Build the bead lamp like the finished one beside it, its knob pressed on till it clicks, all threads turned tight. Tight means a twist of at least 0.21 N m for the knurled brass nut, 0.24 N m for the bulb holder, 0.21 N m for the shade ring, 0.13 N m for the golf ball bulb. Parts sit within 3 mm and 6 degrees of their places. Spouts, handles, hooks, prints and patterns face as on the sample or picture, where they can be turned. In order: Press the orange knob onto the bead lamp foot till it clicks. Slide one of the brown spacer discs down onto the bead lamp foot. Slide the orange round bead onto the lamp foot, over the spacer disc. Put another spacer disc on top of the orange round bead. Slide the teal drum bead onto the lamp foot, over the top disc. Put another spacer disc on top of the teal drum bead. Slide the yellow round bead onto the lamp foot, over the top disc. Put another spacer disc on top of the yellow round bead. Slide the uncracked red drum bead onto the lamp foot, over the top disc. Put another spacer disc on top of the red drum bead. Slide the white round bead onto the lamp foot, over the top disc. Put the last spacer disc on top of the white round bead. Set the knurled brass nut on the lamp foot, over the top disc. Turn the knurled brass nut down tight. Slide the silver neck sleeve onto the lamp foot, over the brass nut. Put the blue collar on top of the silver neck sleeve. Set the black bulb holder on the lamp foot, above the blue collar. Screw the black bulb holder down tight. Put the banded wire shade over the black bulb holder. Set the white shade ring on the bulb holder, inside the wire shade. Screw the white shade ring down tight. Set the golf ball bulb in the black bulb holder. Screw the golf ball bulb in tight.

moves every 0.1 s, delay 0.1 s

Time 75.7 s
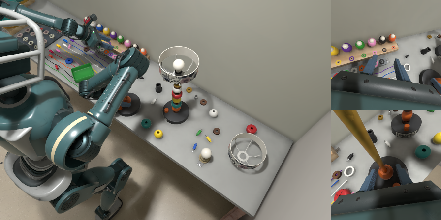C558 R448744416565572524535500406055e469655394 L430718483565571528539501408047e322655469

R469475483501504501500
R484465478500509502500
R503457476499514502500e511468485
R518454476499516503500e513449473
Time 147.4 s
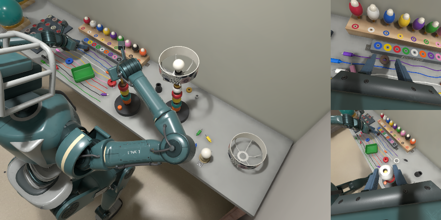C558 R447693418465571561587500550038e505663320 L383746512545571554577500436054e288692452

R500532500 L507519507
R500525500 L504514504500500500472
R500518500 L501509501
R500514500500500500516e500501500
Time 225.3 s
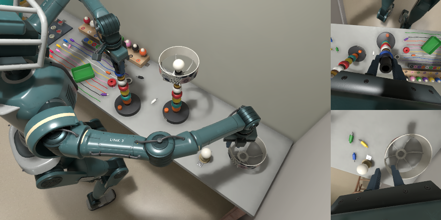C558 R563728352501600500600499498030e492670322 L450689416500600500439500579034e407636478

L500499500501553500500
L500499500501553500500e505512502
L500499500501551500500
L500499500501545500500
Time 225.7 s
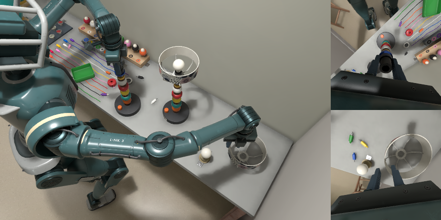C558 R563728352501600500600499498030e492670322 L450689416500600500510500599034e410642479

L500499500501535500510
L500499500501520500500
hold
L500501500500501500500
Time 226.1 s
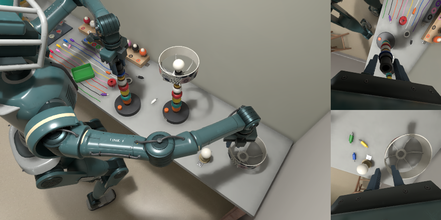C558 R563728352501600500600499498030e492670322 L450689416500600500550499587044e411646479

L500501500500497500500
L500500500500486500500e497493500
L500500500500472500500
L500500500500458500500
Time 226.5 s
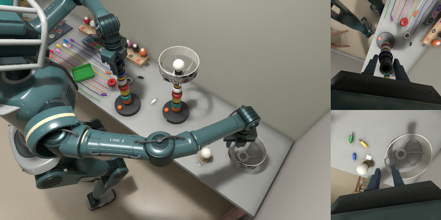C558 R563728352501600500600499498030e492670322 L451689416500600500538499592044e411645479

L500500500500449500500
L500500500500444499500e493485498
L500500500500443499500
L500500501500443500500
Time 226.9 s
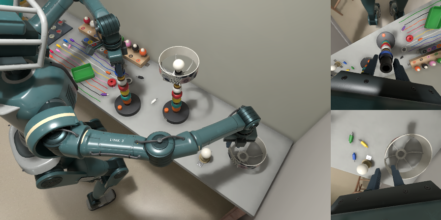C558 R563728352501600500600499498030e492670322 L451689416501600501466500594044e409640478

L500500500499443500500e492484496
L500499500499443500500
L500499500500443500500
L500500500500444500500e492482493
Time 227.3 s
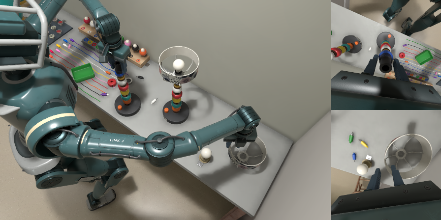C558 R563728352501600500600499498030e492670322 L450689416500600500408500539044e406633477

L500500500500444500500
L500500500500444499500
L500500500500443499500
L500500500500443500500e490481489
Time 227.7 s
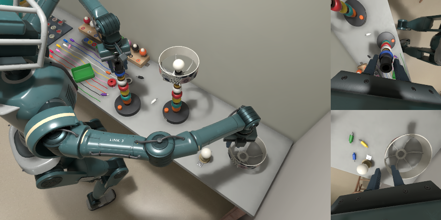C558 R563728352501600500600499498030e492670322 L451689416501600501408501460044e403626474

L500500500500443500500
L500500499500443500500
L499500499499443500500e490482485
L500499500499443500500
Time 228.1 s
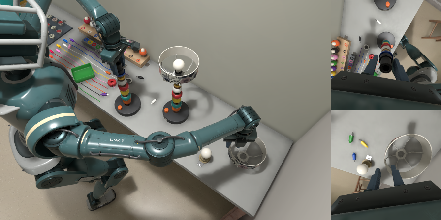C558 R563728352501600500600499498030e492670322 L451689416500600500468501405044e399619469

L500499500500444500500
L500500500500444500500
L500500500500443500500e489482477
L500500500500443500500
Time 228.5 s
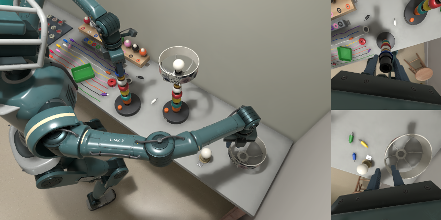C558 R563728352501600500600499498030e492670322 L451689416501600500547500412044e395611462

L500500500500444500500e492487480
L500500500500443500500e497495491
L500500501500443500500e500500499
L500500500500443501500e499498495
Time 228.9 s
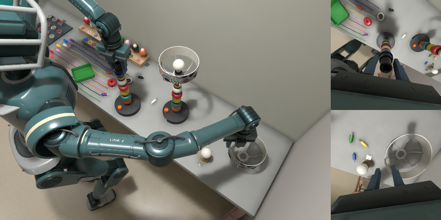C558 R563728352501600500600499498030e492670322 L451689416501600500597499474044e391606454

L500500500500445501500
L500500499500453500500
L500500500500463500500
L500500500500479500500
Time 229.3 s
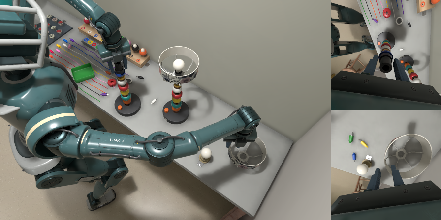C558 R563728352501600500600499498030e492670322 L451689416501600500589499545044e390604449

L500500500500492500500
L500500500
L500500500500500500480
hold
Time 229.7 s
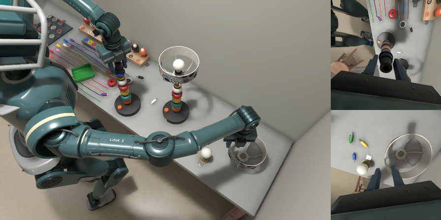C558 R563728352501600500600499498030e492670322 L451689416501600500583499557044e389603446

L500500500
hold
hold
hold
L500500500500514500500
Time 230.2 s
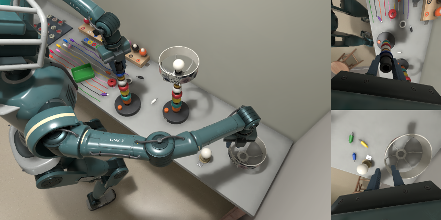C558 R563728352501600500600499498030e492670322 L451689416501600500582499557033e389603446

L500500500500528500500
L500500500500541500500
L500500500500549500500
L500500500500553500500
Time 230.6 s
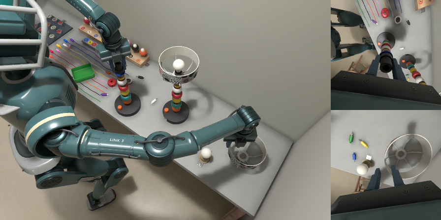C558 R563728352501600500600499498030e492670322 L451689416501600500597499525033e390605451

L500500500500554500500
L500500500500554500500
L500500500500554500500
L500500500500554500500
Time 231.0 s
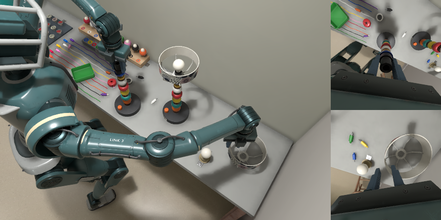C558 R563728352501600500600499498030e492670322 L451689416500600501587500450033e395611461

L500500500500554500500e509516516
L500500500500554500500
L500500500500555500500
L500500500500554500500
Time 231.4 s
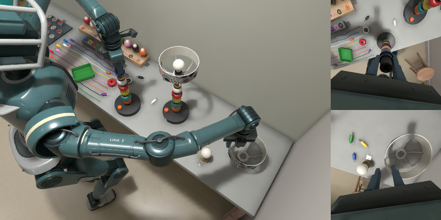C558 R563728352501600500600499498030e492670322 L451689416501600500526500403033e399618469

L500500500500554500500e508516510
L500500500500554500500
L500500500500554500500
L500500500500554500500
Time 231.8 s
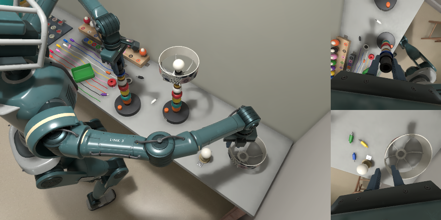C558 R563728352501600500600499498030e492670322 L451689416501600500450501413033e402626474

L500500500500555500500e507514506
L500500500500554500500
L500500500501554500500
L500500500501554500500
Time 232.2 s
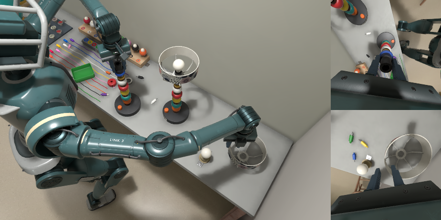C558 R563728352501600500600499498030e492670322 L451689416501600500404501474033e405632477

L500500500501555500500
L500500500500554500500e506512502
L500500500500555500500
L500500500500554500500
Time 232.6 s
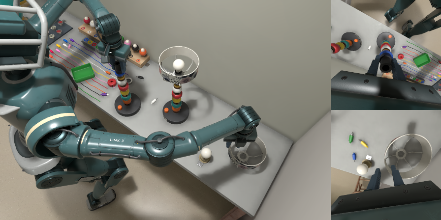C558 R563728352501600500600499498030e492670322 L451689416500600500413500549033e408639479

L500500500501554500500
L500500500501554500500
L500500500501553500500e504510501
L500500500500546500500
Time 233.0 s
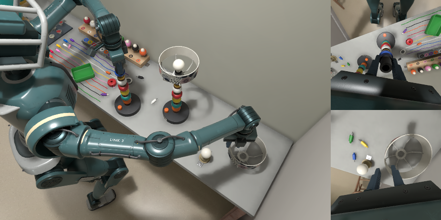C558 R563728352501600500600499498030e492670322 L451689416500600500473500596033e411645479

L500500500501535500510
L500500500501520500500
L500500500500508500500
hold
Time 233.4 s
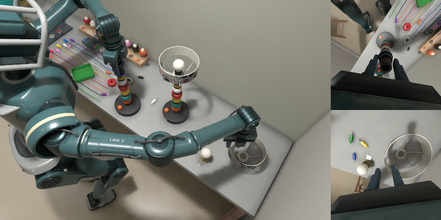C558 R563728352501600500600499498030e492670322 L451689416500600501524499597043e412648479

L500500500500497500500
L500500500500486500500
L500500500500472500500
L499500500500458500500e495488500
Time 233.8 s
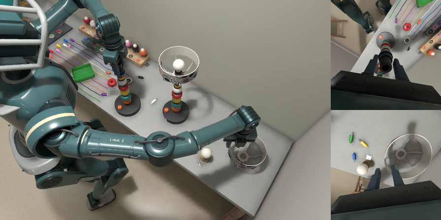C558 R563728352501600500600499498030e492670322 L451689416500600501518499598043e412648479

L499500500500448500500
L500500500500444499500
L500500500499443499500
L500500500499443500500e493484497
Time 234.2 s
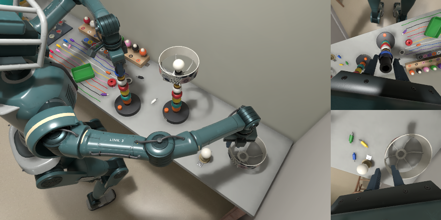C558 R563728352501600500600499498030e492670322 L450689416501600501451500587043e410643479

L500500500499443500500
L500499500500443500500
L500500500500443500500
L500500500500444500500e493484495
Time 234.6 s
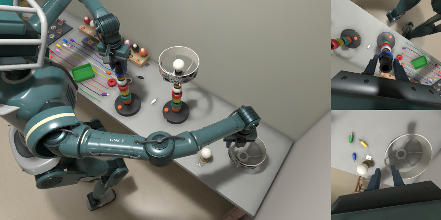C558 R563728352501600500600499498030e492670322 L450689416501600500403501524043e407637478

L500500500500444500500
L500500500500443500500
L500500500500443500500e491482492
L500500500500443500500
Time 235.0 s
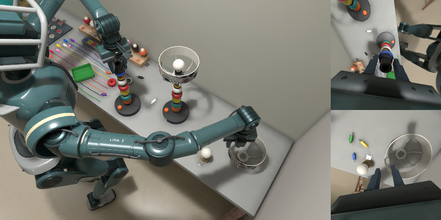C558 R563728352501600500600499498030e492670322 L450689416500600501416501445043e405630476

L500500500500443499500
L500500500500443499500
L500500500500444500500e491481488
L500500500500443500500
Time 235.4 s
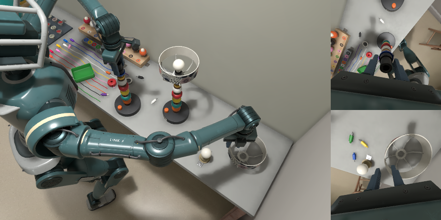C558 R563728352501600500600499498030e492670322 L451689416501600501483501401043e401623472

L500500500500443500500
L499500500499443500500
L500500500499444500500e489482482
L500500500500443500500
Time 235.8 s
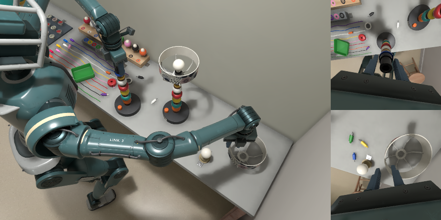C558 R563728352501600500600499498030e492670322 L451689416501600500561500420043e397615466

L500499499500444500500
L500500499500443500500
L500500500500443500500
L500500500500443500500
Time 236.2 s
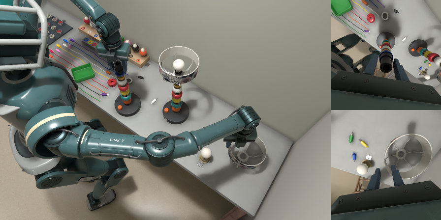C558 R563728352501600500600499498030e492670322 L451689416501600500600499490043e393608457

L500500500500445500500
L500500500500453501500
L500500500500464501500
L500500500500479500500
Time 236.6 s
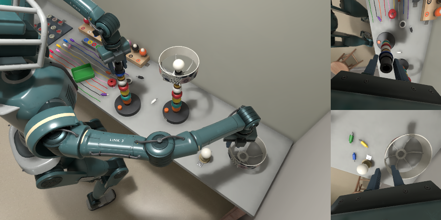C558 R563728352501600500600499498030e492670322 L451689416501600501578499562043e389603447

L500500500500492500500
hold
L500500501500500500480
hold
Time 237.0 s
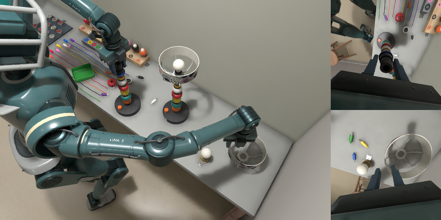C558 R563728352501600500600499498030e492670322 L451689416500600500565500576043e388602444

hold
hold
hold
hold
L500500500500510500508
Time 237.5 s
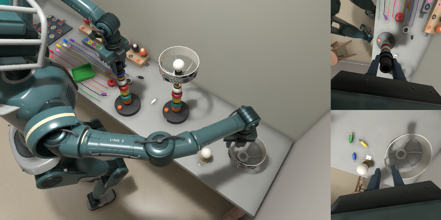C558 R563728352501600500600499498030e492670322 L451689416500600500565499576033e388602444

L500500500500520500500
L500500500500528500500
L500500500500533500508
L500500500500537500500
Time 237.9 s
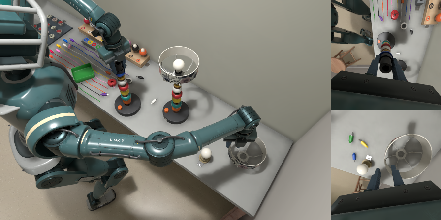C558 R563728352501600500600499498030e492670322 L451689416500600500581499558034e389603447

L500500500500537500500
L500500500500537500500
L499500500500537500500
L499500500499537500500
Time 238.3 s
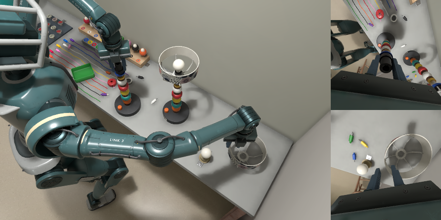C558 R563728352501600500600499498030e492670322 L451689416500600501600499509034e392607455

L499500500499537500500
L500500500500537500500
L500500500500537500500e505509512
L499500500500537500500
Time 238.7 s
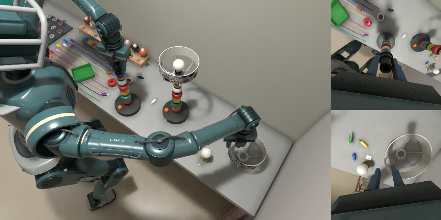C558 R563728352501600500600499498030e492670322 L451689416501600501590500457034e395612462

L499500500500537500500
L499500500500537500500
L499500500500537500500
L499500500500538500500
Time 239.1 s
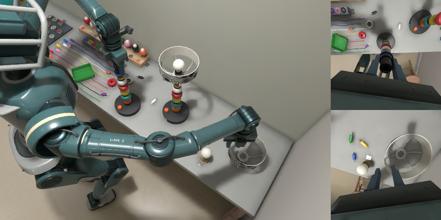C558 R563728352501600500600499498030e492670322 L451689416501600501555500417034e397616467

L499500500500537500500
L499500500500537501500
L499500500500537501500e505510507
L499500500500537500500
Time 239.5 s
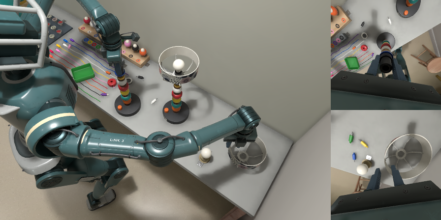C558 R563728352501600500600499498030e492670322 L451689416501600500505500400034e400622471

L499500500500537500500
L500500500500537500500
L499500500500537500500
L499500500500537500500
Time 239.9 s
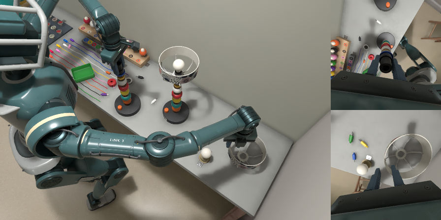C558 R563728352501600500600499498030e492670322 L451689416501600500453501412034e402626474

L500500500501537500500
L500500500501538500500e504508503
L500500500500538500500
L499500500500537500500
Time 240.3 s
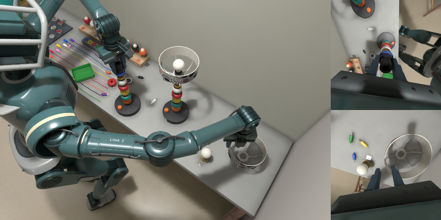C558 R563728352501600500600499498030e492670322 L451689416501600500414501449034e405631476

L499500500500537500500
L500500500500537500500
L500500500500537500500
L500500500500537500500e504507501
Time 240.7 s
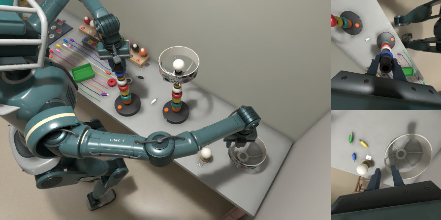C558 R563728352501600500600499498030e492670322 L451690416501600500400501500034e407636478

L500500500501537500500
L500500500501538500500
L500500500500537500500
L500500500500537500500
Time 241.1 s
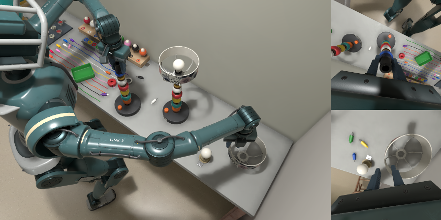C558 R563728352501600500600499498030e492670322 L450690416501600500414500551034e409640479

L500500500500537500500
L500500500500537500500
L500500500500536500500e503506500
L500500500501531500500
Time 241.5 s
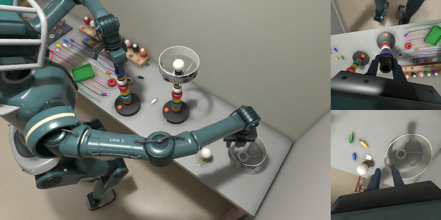C558 R563728352501600500600499498030e492670322 L450690416501600500453500588034e411644479

L500500500501524500500
L500500500501514500500
hold
hold
